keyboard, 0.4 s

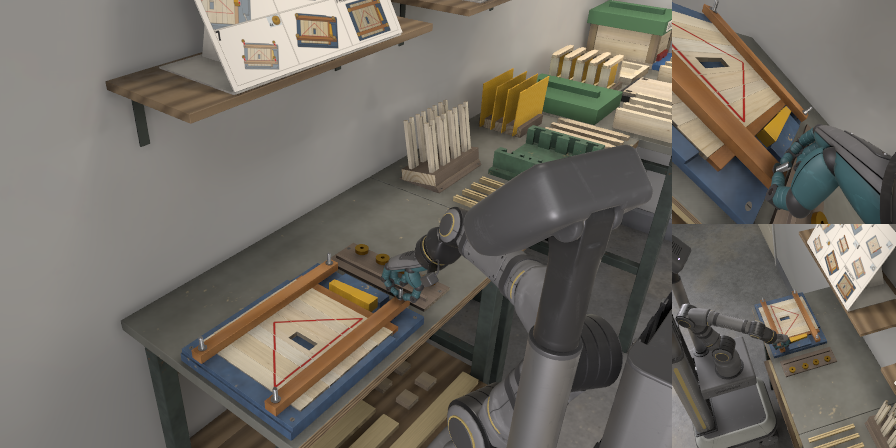R 114 760 956, 0 100 0, -76 0 65, 5, tips 14 26 91, 15 49 92, 6 37 56. Base. Camera 807, 0 53 85, 100 1 0

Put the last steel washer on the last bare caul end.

> s1 x5
